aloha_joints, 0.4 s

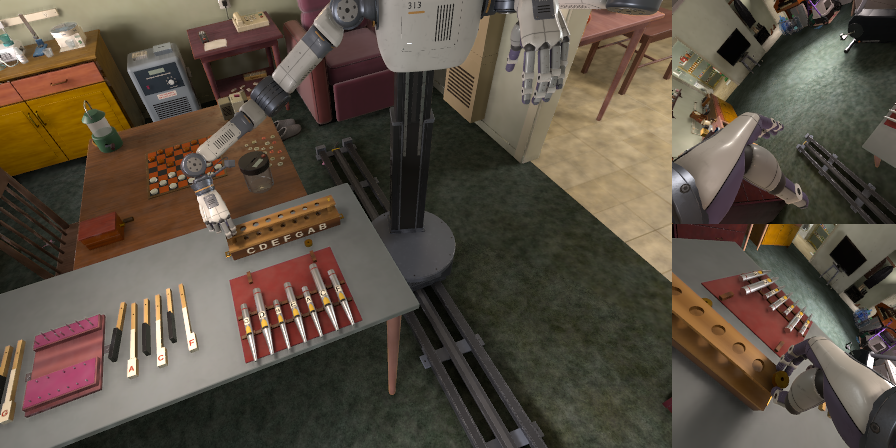R joints 13 49 16 41 78 -70 -84, 437 -649 912, 0 0 -100, 88 48 0, 24, tips 15 28 124, 24 67 125, 6 67 125, -10 40 65, -21 39 59. L joints 105 30 -72 97 72 -98 63, 574 87 1416, 0 0 -100, -100 0 0, 96, tips 15 12 123, 21 -106 124, 4 -106 125, -13 -107 122, -28 -104 102. Torso joints 898. Base. Camera 1266 -224 1816, -67 -7 -74, 1 100 -10
[1.831, 0.519, -1.260, 1.693, 1.250, -1.716, 1.098, 1.00, 0.015, 0.012, 0.123, 0.021, -0.106, 0.124, 0.004, -0.106, 0.125, -0.013, -0.107, 0.122, -0.028, -0.104, 0.102, 0.228, 0.849, 0.287, 0.723, 1.365, -1.229, -1.463, 0.25, 0.015, 0.028, 0.124, 0.024, 0.067, 0.125, 0.006, 0.067, 0.125, -0.010, 0.040, 0.065, -0.021, 0.039, 0.059, 0.898, 0.000, 0.000, 0.000]

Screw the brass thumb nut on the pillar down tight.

[1.828, 0.523, -1.260, 1.692, 1.250, -1.712, 1.094, 1.00, 0.015, 0.012, 0.123, 0.021, -0.106, 0.124, 0.004, -0.106, 0.125, -0.013, -0.107, 0.122, -0.028, -0.104, 0.102, 0.001, 0.617, 0.571, 1.199, 0.822, -0.993, -0.544, 0.04, 0.018, 0.055, 0.114, 0.022, 0.052, 0.121, 0.005, 0.052, 0.119, -0.010, 0.040, 0.062, -0.021, 0.039, 0.056, 0.898, 0.000, 0.000, 0.000]
